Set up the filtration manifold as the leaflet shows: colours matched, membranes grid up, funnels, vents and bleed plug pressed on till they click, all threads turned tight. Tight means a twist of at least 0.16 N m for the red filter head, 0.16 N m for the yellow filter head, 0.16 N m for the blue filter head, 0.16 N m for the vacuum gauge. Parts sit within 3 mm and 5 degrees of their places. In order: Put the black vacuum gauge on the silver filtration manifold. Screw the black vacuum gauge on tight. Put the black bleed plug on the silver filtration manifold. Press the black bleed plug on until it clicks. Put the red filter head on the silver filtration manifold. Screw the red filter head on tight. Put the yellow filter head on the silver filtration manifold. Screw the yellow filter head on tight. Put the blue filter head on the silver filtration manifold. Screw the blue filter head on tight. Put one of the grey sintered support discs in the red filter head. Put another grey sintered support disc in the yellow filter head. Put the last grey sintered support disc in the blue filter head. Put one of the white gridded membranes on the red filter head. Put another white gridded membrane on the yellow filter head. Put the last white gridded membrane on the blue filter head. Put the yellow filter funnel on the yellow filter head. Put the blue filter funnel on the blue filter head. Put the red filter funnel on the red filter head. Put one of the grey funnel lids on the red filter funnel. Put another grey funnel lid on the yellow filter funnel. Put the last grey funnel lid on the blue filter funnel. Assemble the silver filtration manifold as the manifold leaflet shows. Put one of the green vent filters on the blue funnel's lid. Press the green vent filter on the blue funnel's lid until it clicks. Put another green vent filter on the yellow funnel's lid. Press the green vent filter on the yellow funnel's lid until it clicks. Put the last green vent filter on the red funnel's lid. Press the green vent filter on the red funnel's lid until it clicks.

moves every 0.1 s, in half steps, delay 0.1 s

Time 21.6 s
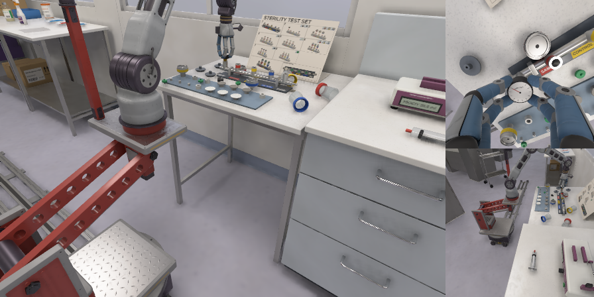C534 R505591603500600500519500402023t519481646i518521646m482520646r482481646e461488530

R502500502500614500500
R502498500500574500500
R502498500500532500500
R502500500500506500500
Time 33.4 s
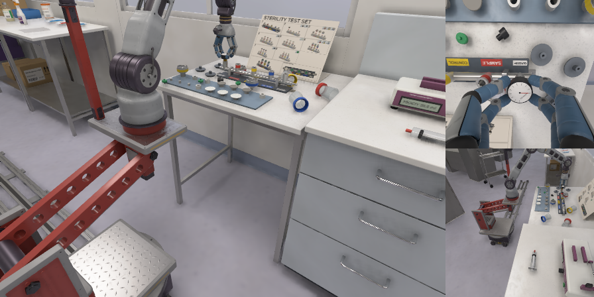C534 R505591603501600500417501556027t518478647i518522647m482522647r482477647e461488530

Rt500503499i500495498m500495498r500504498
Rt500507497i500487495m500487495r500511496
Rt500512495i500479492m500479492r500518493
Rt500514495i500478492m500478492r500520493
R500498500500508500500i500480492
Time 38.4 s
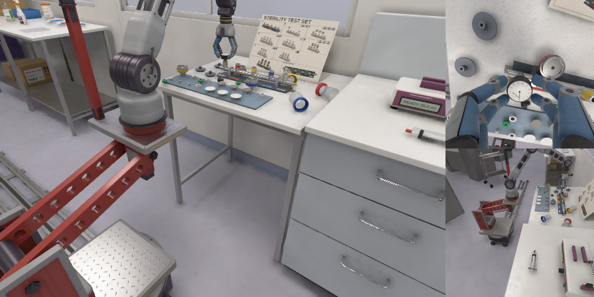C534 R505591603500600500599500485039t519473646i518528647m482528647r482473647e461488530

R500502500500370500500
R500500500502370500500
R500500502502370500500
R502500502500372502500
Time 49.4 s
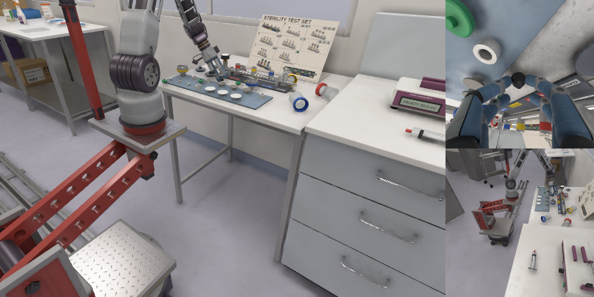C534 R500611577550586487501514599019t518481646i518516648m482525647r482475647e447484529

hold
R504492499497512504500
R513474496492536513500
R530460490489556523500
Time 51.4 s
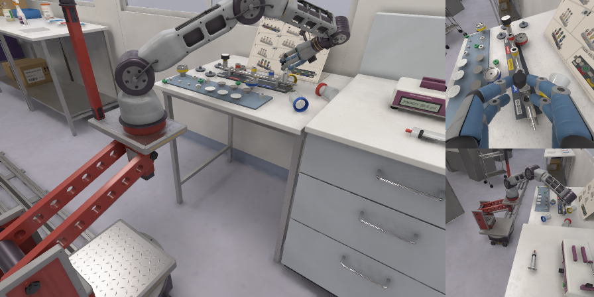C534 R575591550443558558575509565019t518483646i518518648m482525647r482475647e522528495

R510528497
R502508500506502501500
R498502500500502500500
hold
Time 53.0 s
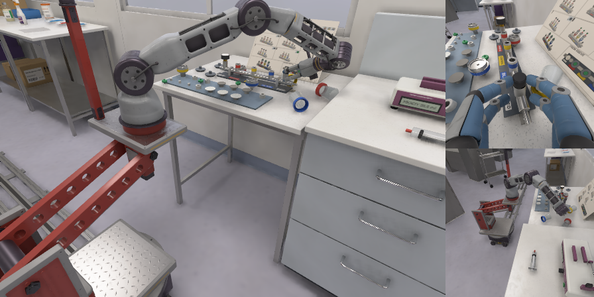C534 R577600549445551567577500563019t518483646i518518648m482525647r482475647e525533492

hold
R500502500
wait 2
R500490500
R500480500
R498472500
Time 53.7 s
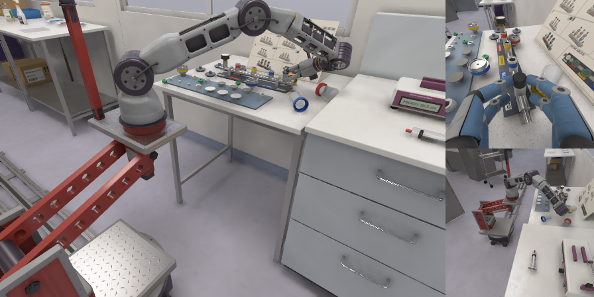C534 R577598549445551567577500563019t518483646i518518648m482525647r482475647e524532492

R500474500
R500482500
hold
hold
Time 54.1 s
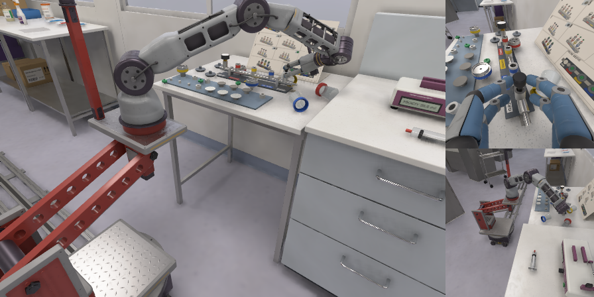C534 R577595549446551567577500563019t518483646i518518648m482525647r482475647e524530492

hold
R497502504508500503500
R497502506514500504500
R497510504512500504500
R500514502
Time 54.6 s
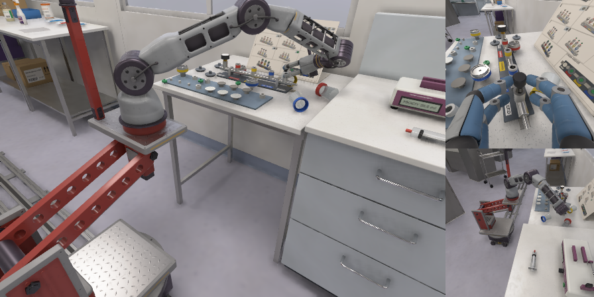C534 R576596549445546570577498563019t518483646i518518648m482525647r482475647e525532492

R500518502
R500518500
R500518500
R500520500
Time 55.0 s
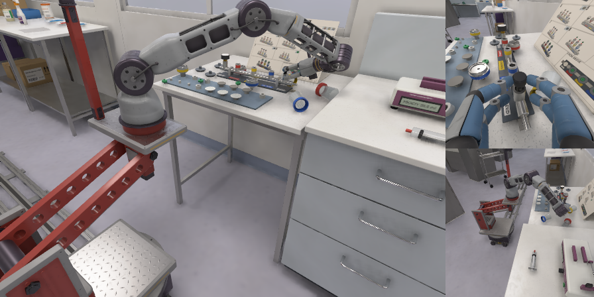C534 R576599549444545570578497563018t518484646i518518648m482525647r482475647e525534492

R500518502
R500512500t501493503
R500508500t501493503
Rt501493503
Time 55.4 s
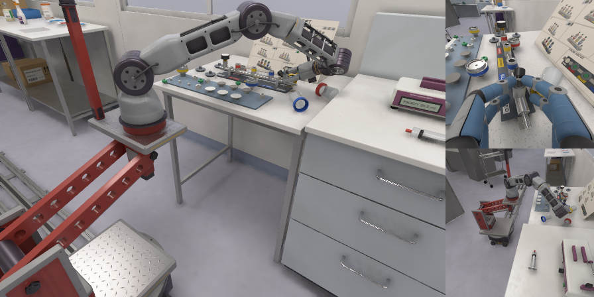C534 R576601550444545570577497563011t519483646i518511646m482525647r482475647e526535492

Rt500498500
hold
Rt500501500
hold
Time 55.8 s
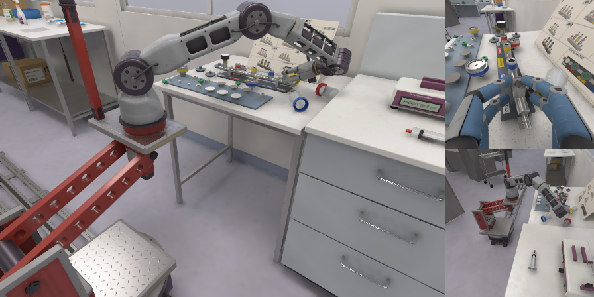C534 R576601550444545570577497563013t519482647i518511646m482525647r482475647e526535492

hold
hold
hold
hold
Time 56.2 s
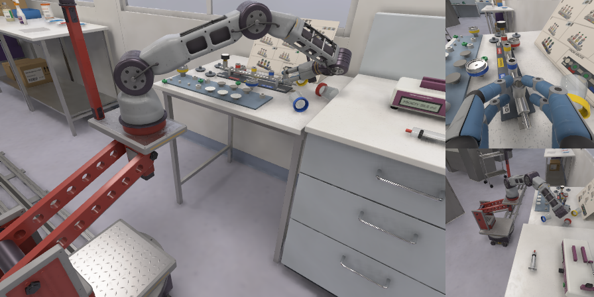C534 R576601550444545570577497563012t519482647i518511646m482525647r482475647e526535492

hold
hold
Rt500498500i500506501m500494500r500506500
Rt500495500i500514501m500498500r500503500
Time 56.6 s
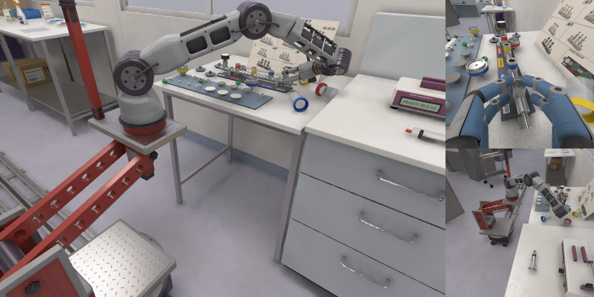C534 R576602550444545570577497563015t519482647i518512646m482523647r482477647e526535492

Rt500492500i500520500m500502500r500499500
Rt500492500i500517500m500505500r500495500
Ri500507500
Ri500501500
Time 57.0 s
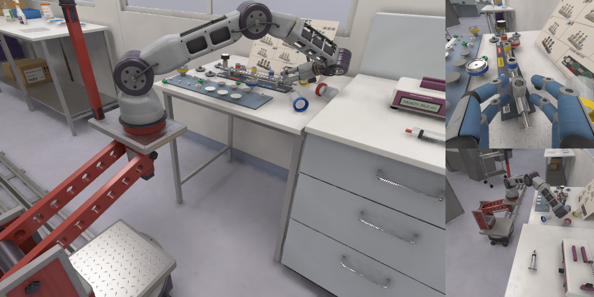C534 R576602550444545570577498563040t519473647i518529647m482526647r482474647e526535492

Ri500498500
Ri500498500
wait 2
R509482493484500500500t500498500i500501500m500502500r500498500
R518464490462500499500i500502500
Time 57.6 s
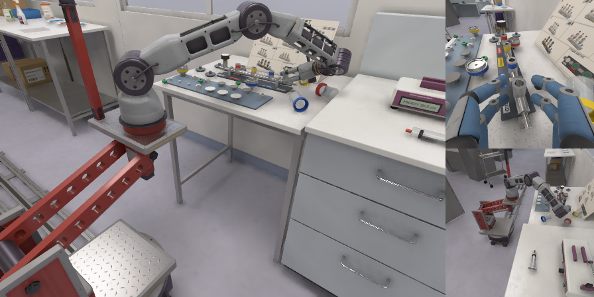C534 R577601549444547568577500563039t519472647i518527647m482527647r482473647e526535492

R514448512436502493500
R506452545417506486500
R493462578413514474500
R489480593418518462500
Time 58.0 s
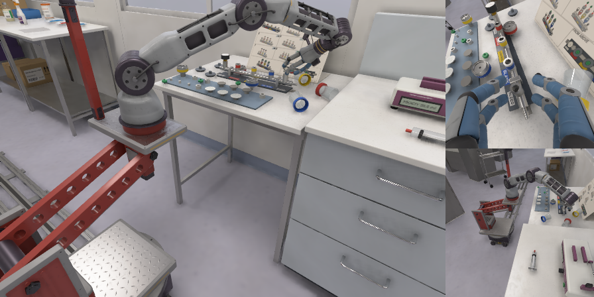C534 R579593555453579539581523553042t519471647i518529647m482529647r482471647e519527504

R485498593432522454500
R486516585442522450500
R485522565457520448500
R487522547470516451500
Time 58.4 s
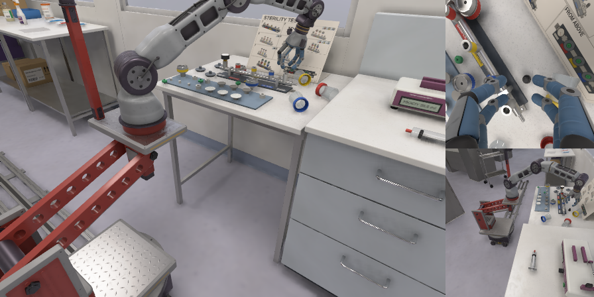C534 R577595571485599506594512533042t519471647i518529647m482529647r482471647e506516521

R493512521484510468500
hold
hold
hold
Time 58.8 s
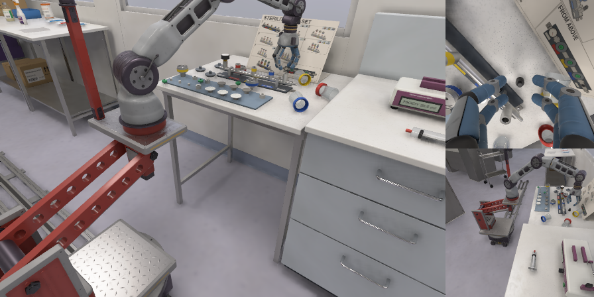C534 R577596573500600500596500529042t519471647i518529647m482529647r482471647e500511523

hold
hold
R502490498500538500500
R506480497498578500500
R511482493498606500500
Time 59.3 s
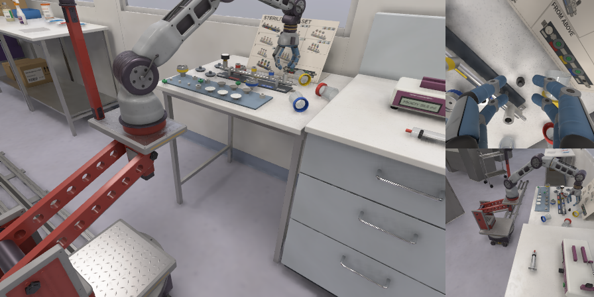C534 R577594573500600500600500504042t519471647i518529647m482529647r482471647e500511523

R515498492498612500500
R519508491500616500500
R519512491498618500500
R518512490498618500500
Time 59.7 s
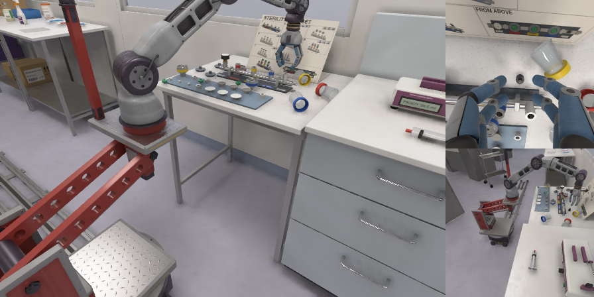C534 R581595571500600500573500432042t519471647i518529647m482529647r482471647e502514522

R513510494498610500500
R506506497500572498500
R502502500500530500500
R500498500500506500500
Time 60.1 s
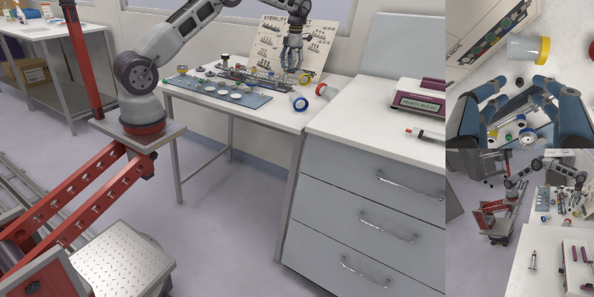C534 R582596571500600500529500404042t519471647i518529647m482529647r482471647e503515522

hold
hold
R498528498t500503499i500498499m500497499r500503499
R498554498t500507498i500492498m500492498r500509498
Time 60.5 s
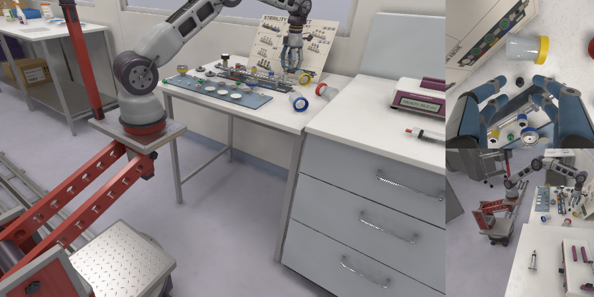C534 R582597570500600500529500404042t519471647i518529647m482529647r482471647e504515522

R498572498t500502499i500498499m500498499r500502499
R500568500i500500501m500501500
R500556500m500503501r500497501
R500540500t500499501
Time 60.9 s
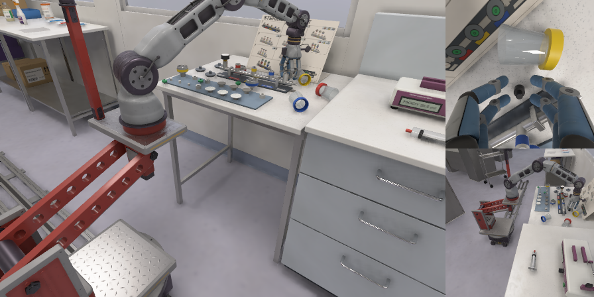C534 R582611570500600500529500404037t519474646i518527647m482526646r482474646e506519523

R500520500
hold
hold
hold
Rm500496501r500504501
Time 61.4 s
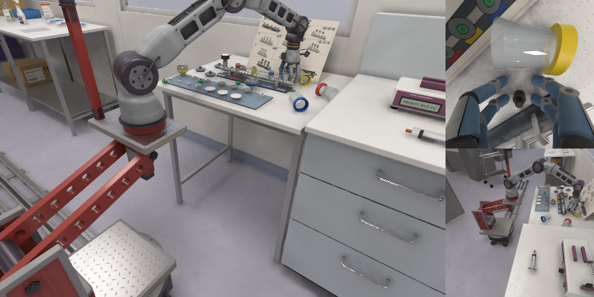C534 R582613570500600500529500404038t519473647i518527647m482527647r482473647e506520524

hold
Rm500496501r500505501
Rm500494500r500506500
Rm500494500r500506500
Rm500494500r500507500
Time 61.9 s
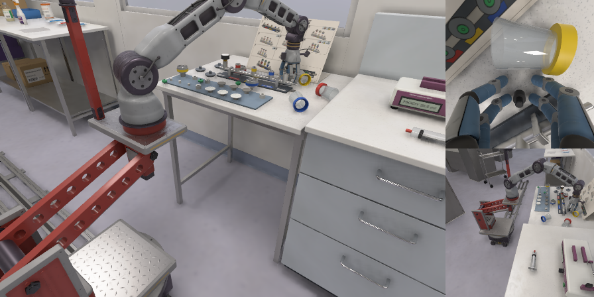C534 R582613570500600500529500404038t519473647i518527647m482522647r482479648e506520524

Rm500493499r500507499
Rm500493499r500508499
Rm500493499r500509498
Rr500510497
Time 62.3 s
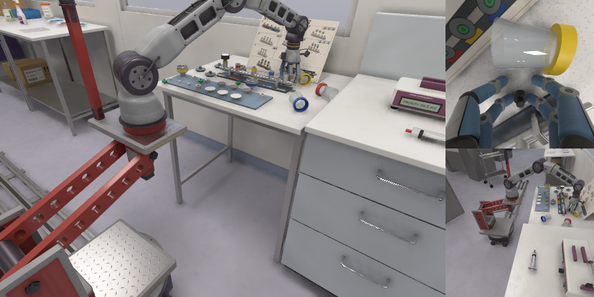C534 R582613570500600500529500404038t519473647i518527647m482518648r482482648e506520524

Rm500493498
Rr500510497
hold
R498490502505484507500
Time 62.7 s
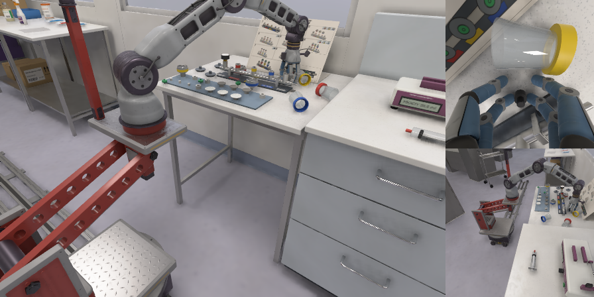C534 R582613570500600500529500404038t519473647i518527647m482519648r482483648e506520524

R493474507515456520500
R486460516530432530500
R474456527544416534500
R461456537554412532500
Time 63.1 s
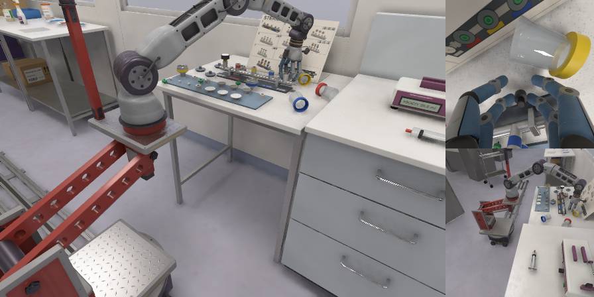C534 R579606573480597513562523425038t519473647i518527647m482519648r482484648e510524521

R451462546565412527500
R446470551574416518500
R446482553581422511500
R446490551588430504500
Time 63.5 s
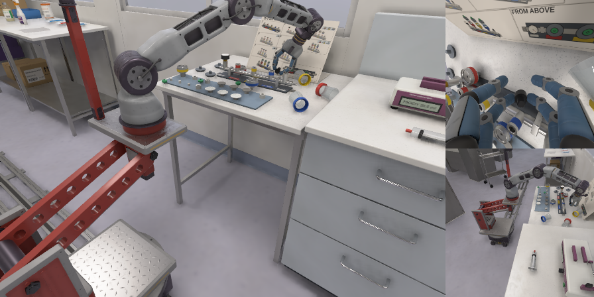C534 R569600583457584533583551480038t519473647i518527647m482519648r482484648e514530520

R449502549593438497500
R453510544594446489500
R461520537595456485500
R470530528592466480500
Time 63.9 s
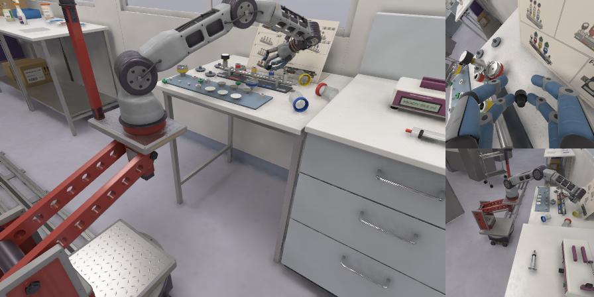C534 R559600593441558555580539545038t519473647i518527647m482519648r482484648e516533519

R479538519584474479500
R488532511561484482500
R495520503532492490500
hold
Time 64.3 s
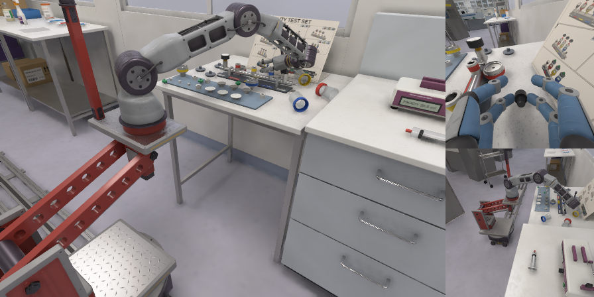C534 R555606597436535568573500568038t519473647i518527647m482519648r482484648e519540519

R500502500500500500500
hold
hold
R500506500500500502500
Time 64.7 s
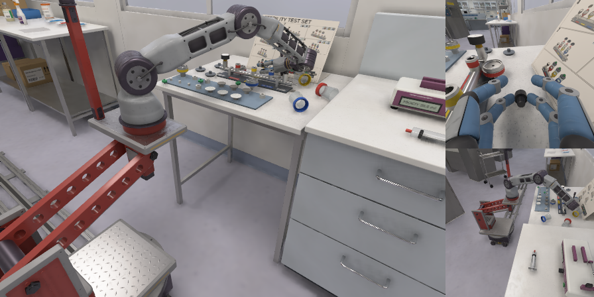C534 R555606597436534569573499568038t519473647i518527647m482519648r482484648e519540519

R500512500
R502516500
R502514500
R500514500
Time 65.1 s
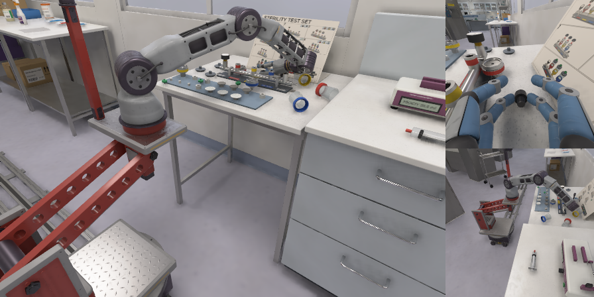C534 R555609597436534569573499568038t519473647i518527647m482519648r482484648e520542519

R500512500
R500508500
hold
hold
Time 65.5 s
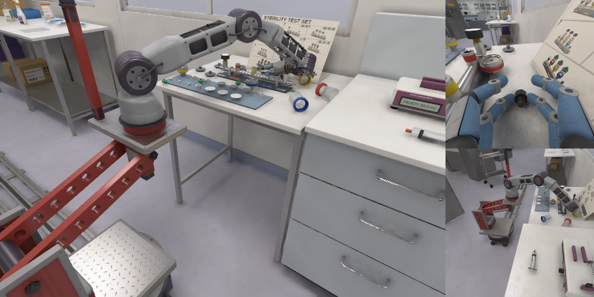C534 R555610597436534569573499568038t519473647i518527647m482519648r482484648e520543519

hold
Rm500496499r500502499
Rm500499500r500501500
Rt500499500i500501500m500501500r500499500
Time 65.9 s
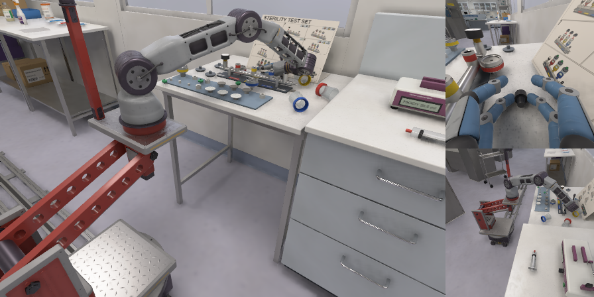C534 R555610597436534569573499568038t519473647i518527647m482520649r482483648e520543519

hold
Rt500498500i500502500m500501500r500499500
Rt500498500i500502500m500501500r500499500
Rt500495500i500505500m500505499r500495499
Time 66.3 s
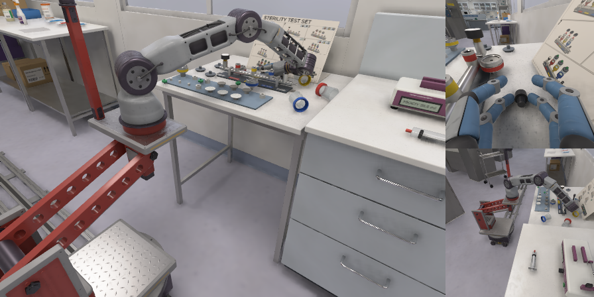C534 R555610597436534569573499568041t519472647i518529647m482521649r482482648e520543519

Rt500495500i500506500m500508499r500492499
Rt500497500i500504500m500509499r500490499
Ri500501500m500506499r500490499
Rt500502500i500498500
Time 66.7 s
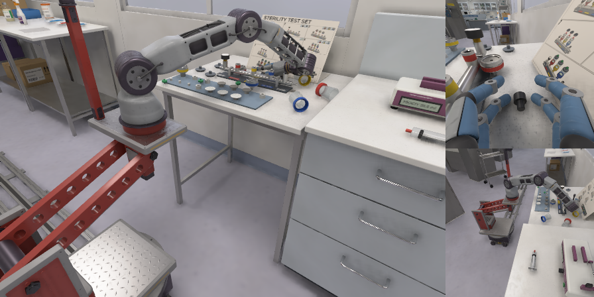C534 R555610597436534569573499568050t519467647i518533647m482530648r482473647e520543519

Ri500497500r500497500
Rt500502500r500499500
hold
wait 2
R501488492480490497500t500502500i500498500m500499500r500501500
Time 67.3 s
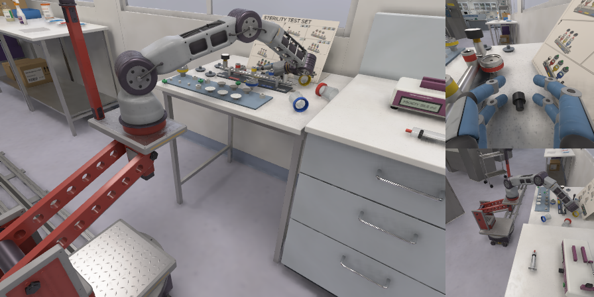C534 R555610597436534569573499568045t519469647i518531647m482530647r482470647e520543519

R502476486458480494500
R494462483439472488500
R482460483426470482500
R469450488419470473500
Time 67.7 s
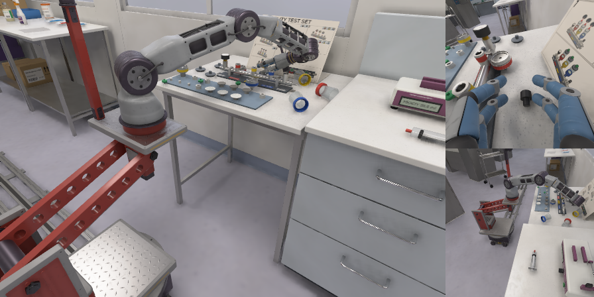C534 R554605593430559540562521576042t519471647i518529647m482530647r482471647e517543524

R465452493418470464500
R463456503422474453500
R464464511427476445500
R467472520436478437500
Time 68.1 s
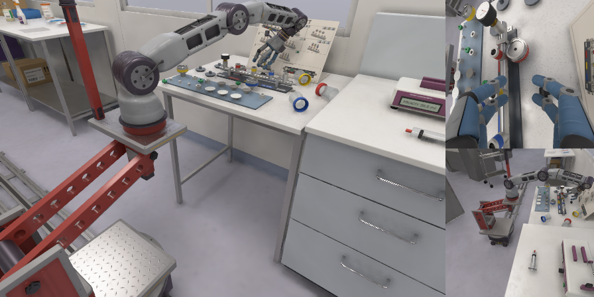C534 R548597591450586490559543569041t519471647i518529647m482530647r482471647e506537538

R474486529443478431500
R479496537452478423500
R486510544459476418500
R490514543471476417500
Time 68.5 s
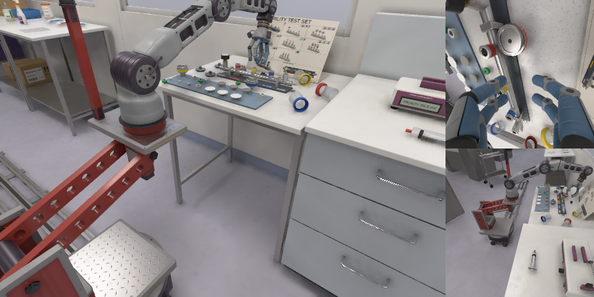C534 R545595596499589455569533564041t519471647i518529647m482530647r482471647e487528551

R496520540481476421500
R500518530492476428500
R501518524496478439500
R498510512499484464500
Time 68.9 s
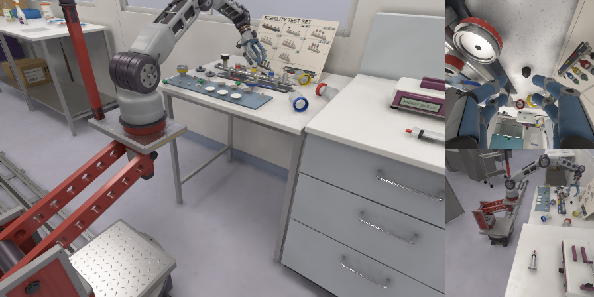C534 R547598603547574452568504573041t519471647i518529647m482530647r482471647e473520556

R497508506500492486500
hold
hold
hold
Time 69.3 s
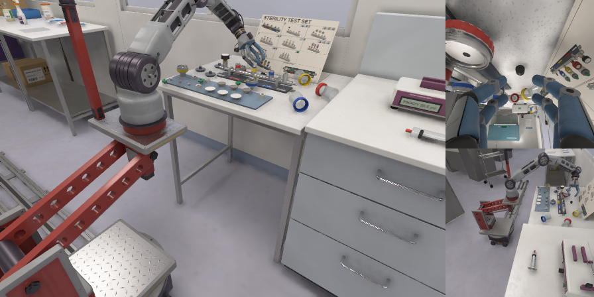C534 R546599604553571453566500575041t519471647i518529647m482530647r482471647e471519556

R516518488500498500500t500502499i500498499m500497499r500502499
R531536478500496500500t500506498i500492498m500492498r500508498
R541548469500496500500t500501500i500498500m500498500r500501500
R536546471t500502500i500496500m500496500r500503500
R530536476500498500500t500498501i500503501m500502501r500498501
